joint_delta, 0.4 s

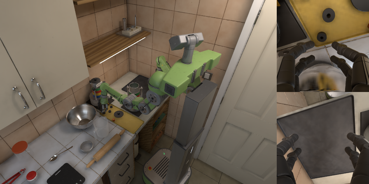R joints 15 -30 94 51 114 155 13, 445 -294 191, 0 -1 -100, 8 100 -1, 105, tips 19 -61 146, 18 61 146, -18 61 147, -18 -61 147. L joints 5 27 32 36 131 111 128, 637 302 70, 4 23 -97, -98 19 1, 36, tips 18 26 147, 18 -26 147, -18 -26 146, -18 26 147. Torso joints 835. Base. Camera -407 871 1221, 54 -55 -63, -71 -70 0

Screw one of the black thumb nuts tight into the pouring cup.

R500500501499499500500501t500500500i500500501m500500500r500499500 L505507481500512477517501t500499501i500500500m500500500r500500500 B500500500
